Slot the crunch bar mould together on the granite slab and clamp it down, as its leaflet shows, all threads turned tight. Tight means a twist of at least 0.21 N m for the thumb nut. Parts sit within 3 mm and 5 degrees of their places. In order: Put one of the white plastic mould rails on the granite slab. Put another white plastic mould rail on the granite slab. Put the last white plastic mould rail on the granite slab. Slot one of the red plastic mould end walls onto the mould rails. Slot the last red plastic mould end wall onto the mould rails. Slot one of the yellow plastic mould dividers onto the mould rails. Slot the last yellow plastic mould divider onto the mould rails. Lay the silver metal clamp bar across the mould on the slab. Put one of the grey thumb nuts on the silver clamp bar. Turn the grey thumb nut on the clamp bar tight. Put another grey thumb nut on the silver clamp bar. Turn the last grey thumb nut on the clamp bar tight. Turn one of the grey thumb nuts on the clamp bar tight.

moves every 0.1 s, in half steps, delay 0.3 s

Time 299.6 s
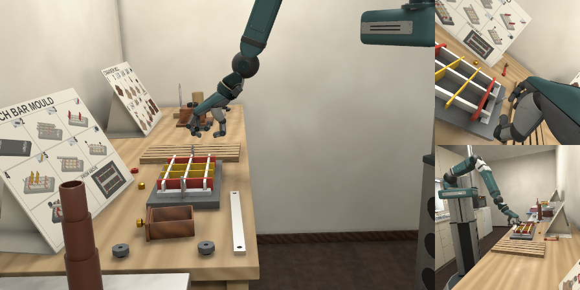C515 R495583554500600497403500523020t517523606i517572607m506543574e565453550

B442497535
B448497532
B455498528
B463498522
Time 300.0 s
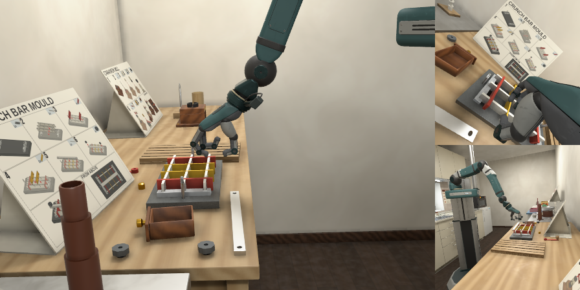C515 R501583512500600497401500512020t517523606i517572607m506543574e572453511

B471498517
R499500504 B479499511
B488499505
hold
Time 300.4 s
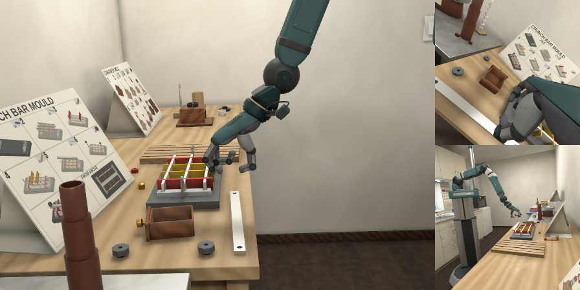C515 R509583476500600497400500502020t517523606i517572607m506543574e579453484

hold
hold
hold
hold
